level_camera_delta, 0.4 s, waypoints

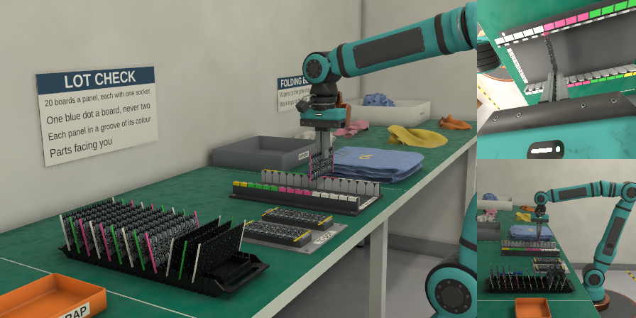R 215 282 1399, 0 100 -1, -84 0 55, 4. Camera 407, -1 20 98, 100 3 0

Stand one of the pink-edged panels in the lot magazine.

R500506500500500500497
